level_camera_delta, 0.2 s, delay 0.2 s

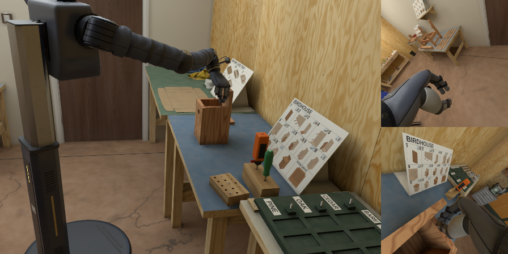R 178 489 1510, 0 100 0, 55 0 -84, 0, tips 15 37 124, 24 51 126, 7 51 126, -10 41 63, -21 40 57. L -690 466 1914, 0 100 1, 93 0 -37, 17, tips 15 -31 125, 24 -63 125, 6 -63 125, -10 -41 66, -21 -39 60. Base. Camera 723, 2 39 92, 100 -6 0

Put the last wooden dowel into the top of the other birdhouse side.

R500507500t500503499i499498499m500498499r500500500l500500500 L500500500500500500501t501500500i499500500m500501501r500500499l500500500 B500500500
